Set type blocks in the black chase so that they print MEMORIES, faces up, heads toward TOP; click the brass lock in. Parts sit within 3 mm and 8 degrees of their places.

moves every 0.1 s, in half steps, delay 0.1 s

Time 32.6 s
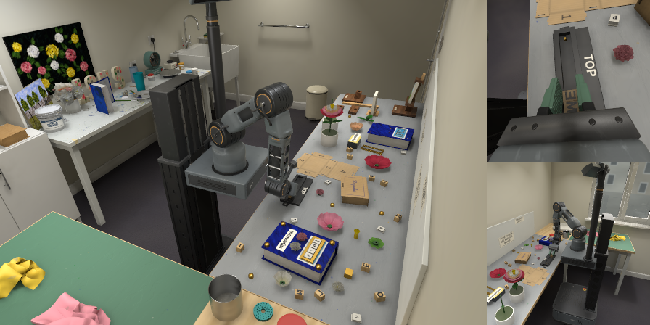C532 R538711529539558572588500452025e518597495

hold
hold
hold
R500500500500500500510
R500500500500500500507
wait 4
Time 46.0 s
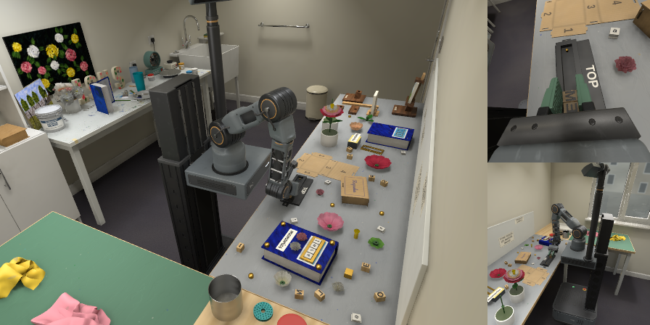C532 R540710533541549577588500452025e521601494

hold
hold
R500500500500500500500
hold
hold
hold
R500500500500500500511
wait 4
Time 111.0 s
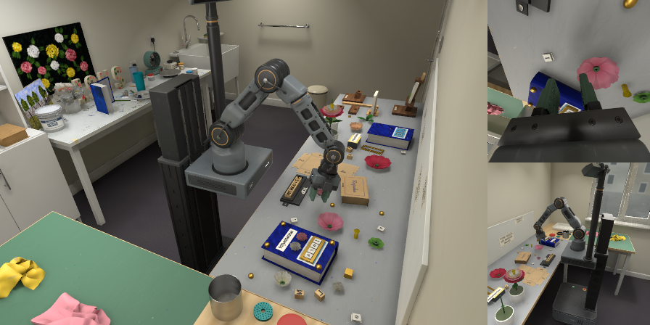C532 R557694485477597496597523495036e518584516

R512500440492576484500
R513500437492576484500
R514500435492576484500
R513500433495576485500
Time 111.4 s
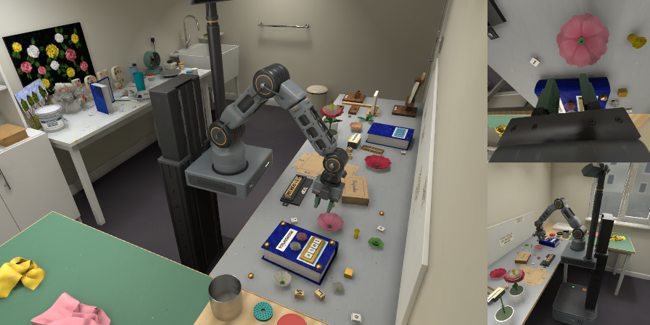C532 R559694472487599500580511441036e517586509

R514498430495576482500
R515498427495576482500
R516498422495576482500
R517502415495576482500
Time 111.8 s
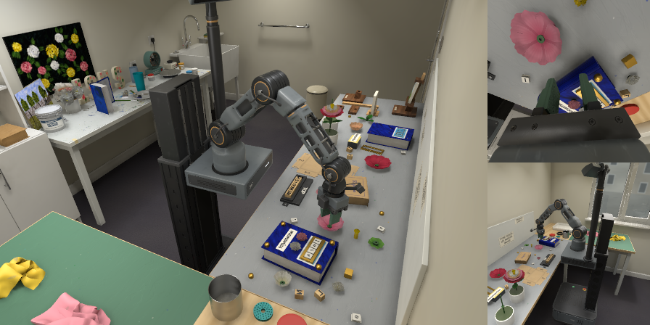C532 R562694457499600500536500407036e516589502

R518508408497574481500
R518520403500572482500
R517542406501562484500
R515560418501548488500
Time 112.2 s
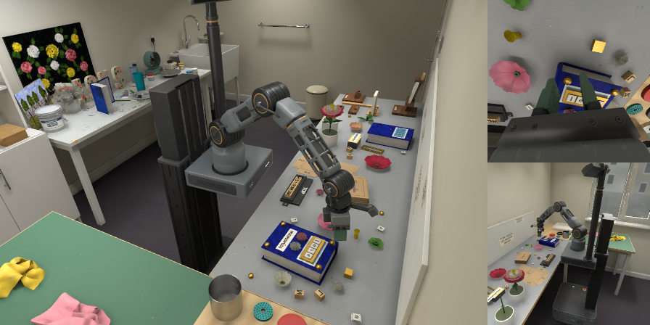C532 R565696437510599495481497402036e516597493

R511564438500532491500
R510556457500518496500
R505538475499508498500
R503522487
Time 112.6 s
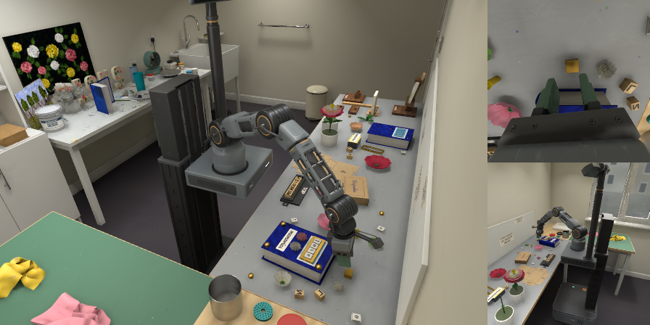C532 R567709423515599493456500410036e518612484

R502510495
hold
hold
hold
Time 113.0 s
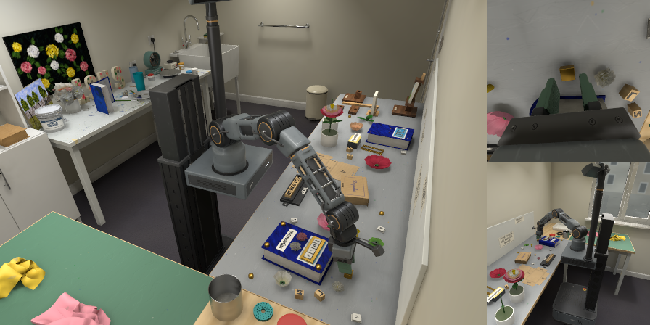C532 R568712421515598492455500411036e519615482

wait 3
R499510503500504500500
R499520503
R501526502502504499500
R502524499
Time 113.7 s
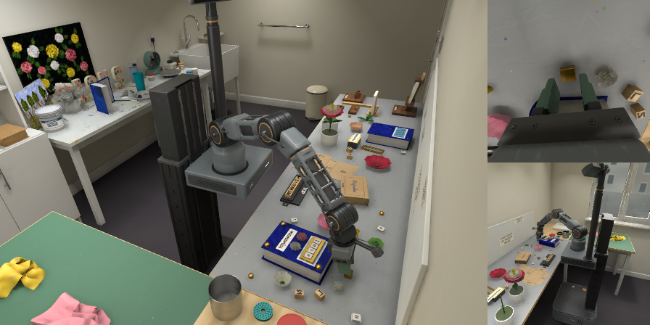C532 R568714422515599492453500412036e519616482

R500518500499502498500
R500514500
hold
hold
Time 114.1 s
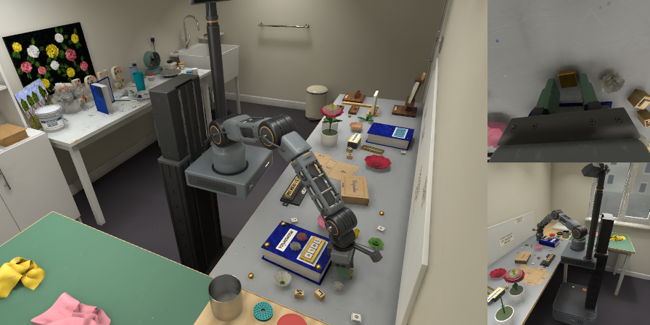C532 R568718422516598492452500412036e520619481

hold
hold
hold
R500500500500500500464
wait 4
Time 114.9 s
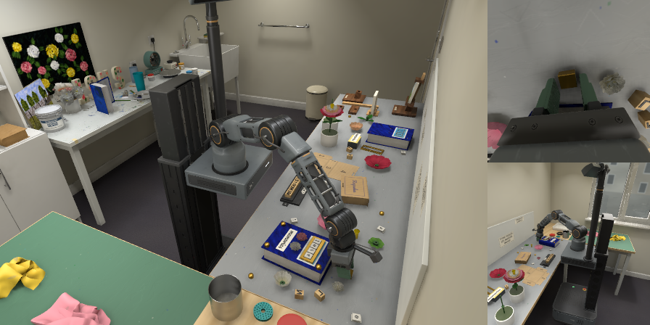C532 R568718422516598492452500412032e520619481

hold
hold
hold
R498494501
R498484501
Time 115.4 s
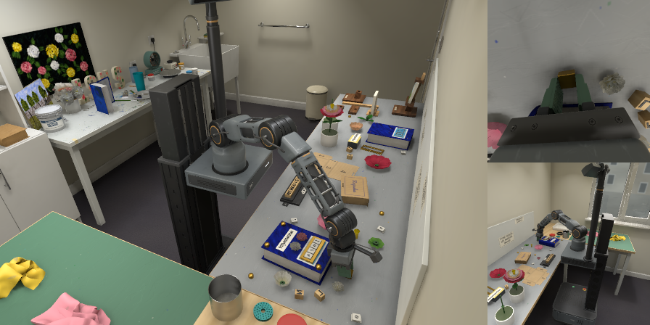C532 R568718422516598492452500412025e520619481

R500462500
R501438502497496499500
R498420519494488501500
R494418546493474504500
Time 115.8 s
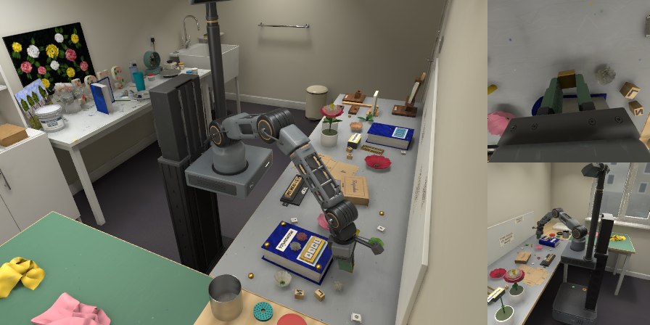C532 R568709422516598490454499411025e518614483

R490438573496458509500
R485470593497442517500
R485494602497430520500
R486500599497424520500
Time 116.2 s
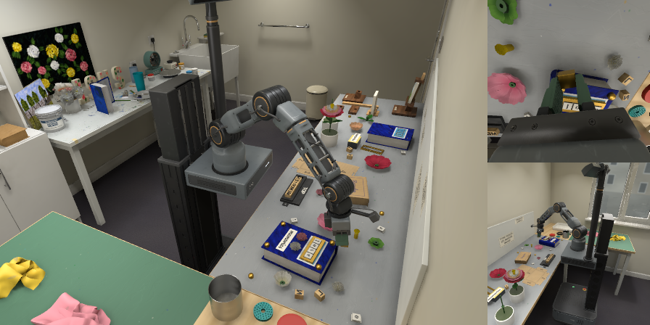C532 R566698439511599492487493401025e516598493

R485500590496422518500
R486502583497420517500
R487502576497420515500
R488502573496422513500
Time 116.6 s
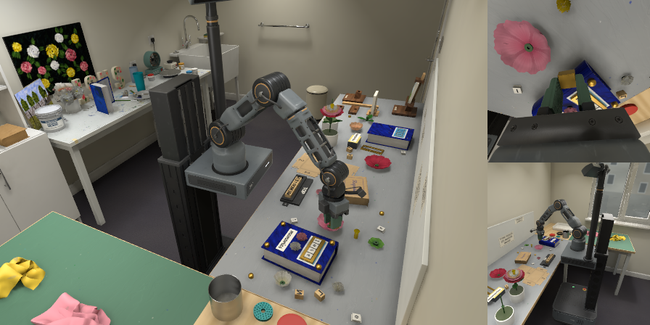C532 R563698458503600493545493411025e517590502

R489500571497422513500
R489500566498422514500
R491500565497422513500
R492500564497422513500
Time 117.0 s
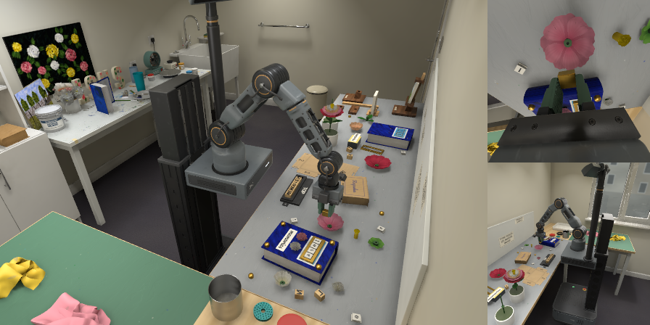C532 R561698473498600491587498451025e517585510

R492498563499422512500
R491500561499420512500
R491500561499420512500
R491500561499422512500
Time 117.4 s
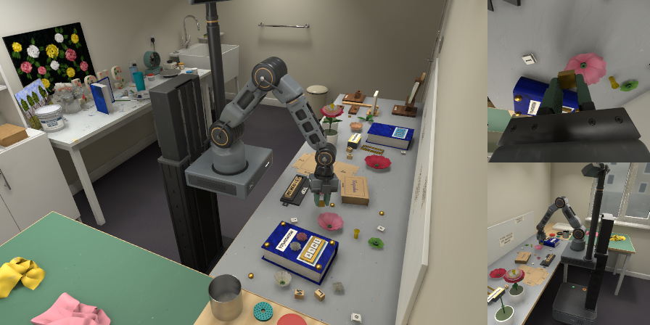C532 R559698486495599488599506508025e516582517

R492500560499422512500
R492500560499422512500
R492498560499422512500
R491498561499422512500
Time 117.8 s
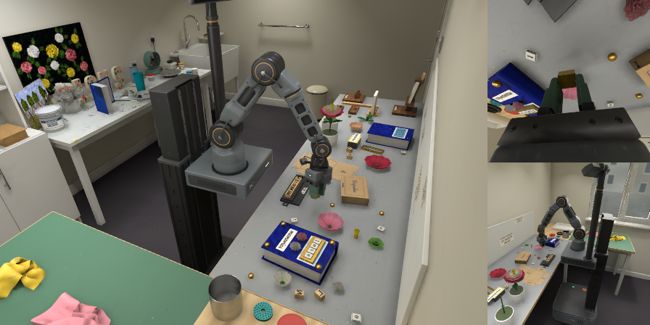C532 R558698499495599485577514562025e516579524

R492500563499422512500
R492500563497422513500
R492500564497422513500
R493500566498422510500
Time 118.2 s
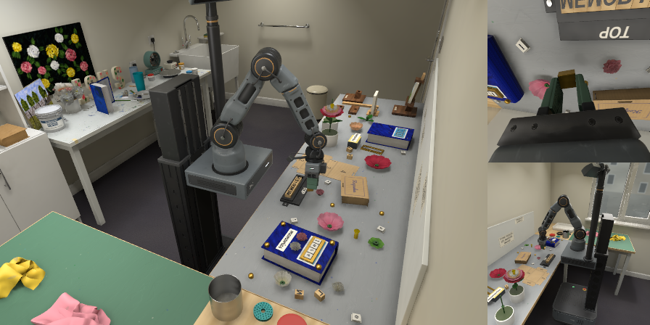C532 R557698513496598481528520594025e515577531

R492500569498422510500
R491500570498422510500
R491500574498422510500
R490500581498422510500
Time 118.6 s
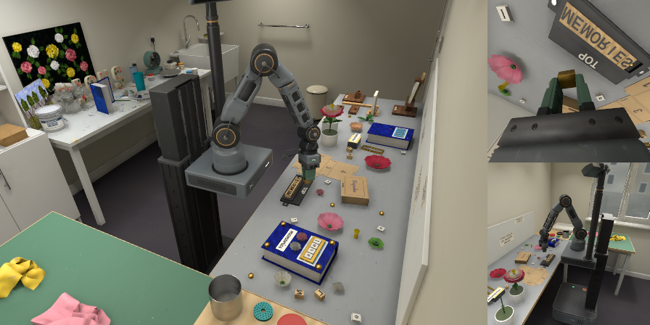C532 R555698527501598479470521593025e513576539

R489504589497422511500
R488510596497424511500
R487522590497436511500
R489534571498454510500
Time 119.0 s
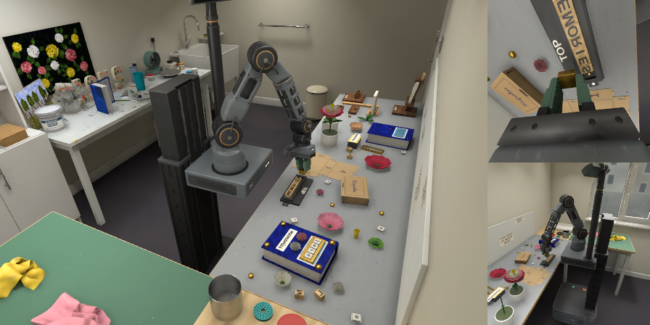C532 R553699547506597478423518561025e512575548

R494536546498474510500
R497526524499488507500
R498514510
R499506503
